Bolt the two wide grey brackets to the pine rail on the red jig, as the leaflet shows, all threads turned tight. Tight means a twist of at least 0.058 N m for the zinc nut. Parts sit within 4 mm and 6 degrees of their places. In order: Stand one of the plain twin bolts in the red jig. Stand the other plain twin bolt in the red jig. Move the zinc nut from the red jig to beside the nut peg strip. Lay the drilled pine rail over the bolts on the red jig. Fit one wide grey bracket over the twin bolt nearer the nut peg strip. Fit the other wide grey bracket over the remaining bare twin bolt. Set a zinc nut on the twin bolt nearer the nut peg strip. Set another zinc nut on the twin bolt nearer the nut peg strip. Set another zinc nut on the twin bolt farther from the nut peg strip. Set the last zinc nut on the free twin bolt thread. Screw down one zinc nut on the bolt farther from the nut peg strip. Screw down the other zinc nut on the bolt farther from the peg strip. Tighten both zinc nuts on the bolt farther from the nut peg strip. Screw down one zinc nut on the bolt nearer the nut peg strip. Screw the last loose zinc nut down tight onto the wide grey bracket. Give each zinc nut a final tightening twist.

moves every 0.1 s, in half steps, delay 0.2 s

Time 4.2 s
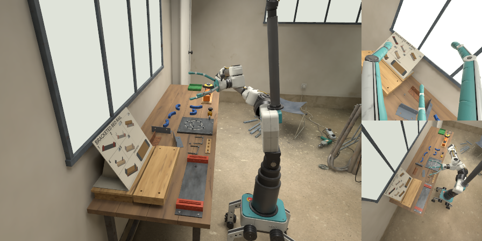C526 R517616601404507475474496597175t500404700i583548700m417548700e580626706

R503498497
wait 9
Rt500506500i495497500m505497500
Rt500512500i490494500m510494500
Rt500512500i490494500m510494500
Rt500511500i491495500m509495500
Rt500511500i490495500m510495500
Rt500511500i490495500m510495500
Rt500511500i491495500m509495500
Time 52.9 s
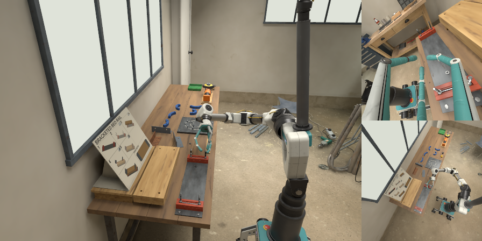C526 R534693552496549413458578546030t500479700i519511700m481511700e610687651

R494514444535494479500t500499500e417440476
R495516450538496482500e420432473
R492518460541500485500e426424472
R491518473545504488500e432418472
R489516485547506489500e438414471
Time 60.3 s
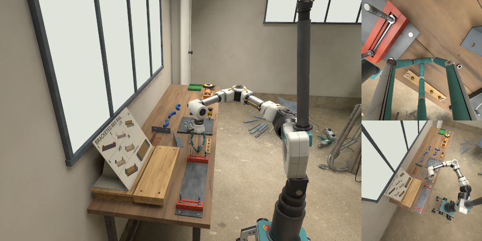C526 R527723600500600500494500600001t500494697i506503698m493504698e599641652

Rt500515494i478487489m522488489
Rt500506497i489493494m512493494
Rt500493501i504502500m498502500
Rt500487503i511506502m491506502
Rt500486503i512508503m489507503
Rt500487503i509506502m491505502
Ri503502500
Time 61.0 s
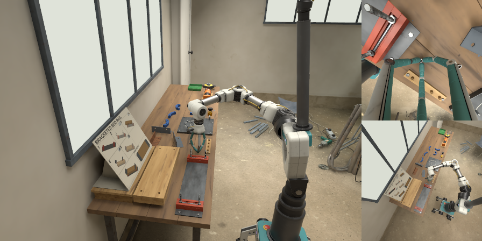C526 R527723600500600500494500600020t500483700i514508699m486508699e599641652

Rt500500499
R501492497t500503499
R501480497
R501474497
hold
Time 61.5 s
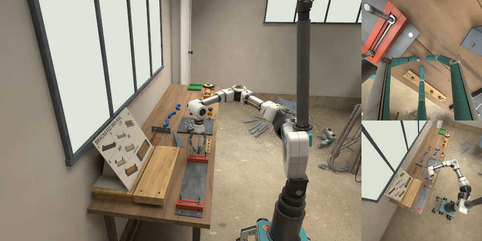C526 R527722600500600500494500600027t500480699i517510699m483510700e599640652

hold
R502496499
hold
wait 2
R501464497t500498500i502501500m498501500
R500430494501498502500t500492500i507504500m494504500
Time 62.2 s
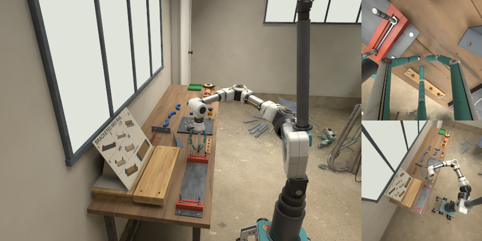C526 R527720600500600500494500600026t500480699i517510699m483510700e599640652

R497400482501492508500t500487500i511506500m489506500
R494396466501484517500t500484500i514508500m486508500
R487412443503470529500t500483500i515509500m485509500e511468500
R481434423503460540500t500486500i513507500m487507500e511472500
R476456410508454546500
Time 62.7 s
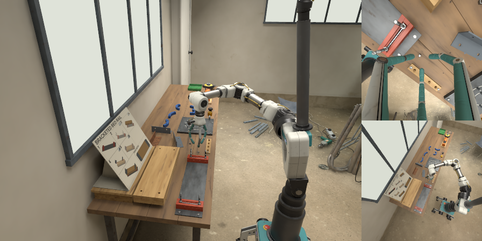C526 R526704597494600500488500599056t500465699i530517700m470517700e600633652

R476470406512452549500
R473478403516452550500
R472484401520452548500
R471486397525454546500
R469490394530454542500e445474456
